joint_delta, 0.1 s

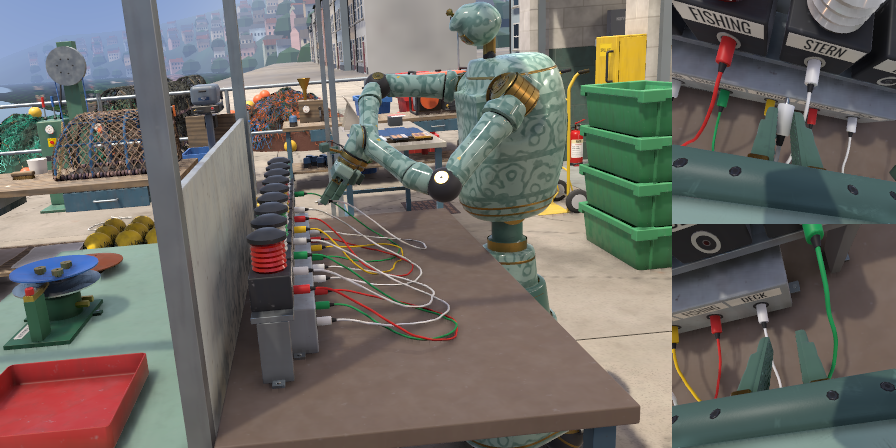R joints 103 13 -126 98 -147 67 -92, 545 -59 142, 58 1 -82, 0 -100 -1, 27. L joints 47 20 -40 100 57 -112 78, 582 147 187, 58 -1 -82, 0 -100 2, 16. Torso joints 387. Base. Camera 616 1999 593, -3 -97 -25, -100 5 -7

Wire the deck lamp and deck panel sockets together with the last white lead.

R552570486597493512504500 L516458479460472508507484 B500500500
